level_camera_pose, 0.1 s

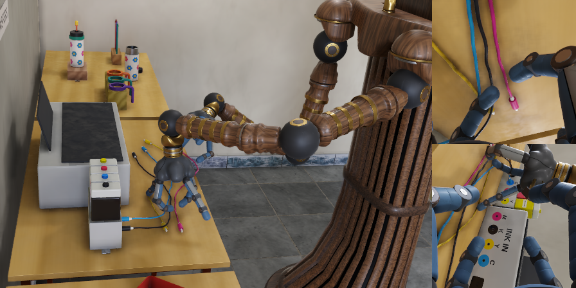R -24 826 1790, -29 28 -92, -73 -68 3, 93, tips 0 -56 178, 56 0 179, 0 56 179, -57 0 179. L -45 933 1554, 12 99 -13, 73 0 68, 25, tips 0 23 163, 143 0 160, 0 -23 163, -146 0 158. Base. Camera 959, 4 41 91, 100 -9 0
R494706697471528408427432503093t500500500i500500500m500500500r500500500 L489733638512599487573500568025t500500500i500500500m500500500r500500500 B500500500

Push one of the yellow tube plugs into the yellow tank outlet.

R494707697471528408427432503093i501500500 L484734643513598486573500568026t500499500i506500493
